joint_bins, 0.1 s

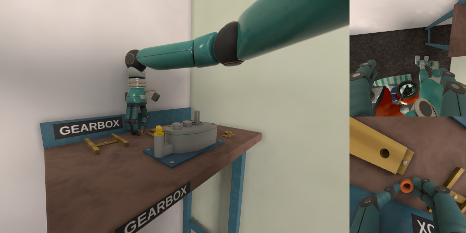R joints 107 53 -72 65 92 -89 -93, 640 -219 17, -2 2 -100, -62 79 3, 22, tips 0 -24 146, 12 16 147, -12 16 147. L joints 38 139 16 99 -38 102 -61, 365 329 345, 0 0 -100, 0 -100 0, 126, tips 0 75 145, 12 -74 147, -12 -74 147. Torso joints 367. Base. Head -34 10. Camera 169 -52 147, 81 -56 -17, -57 -82 0

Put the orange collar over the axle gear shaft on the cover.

128 128 128 128 128 128 128 11 128 131 127 128 126 127 128 126 127 128 128 128 128 128 128 128 255 128 128 128 128 128 128 128 128 128 128 128 128 128 128 128
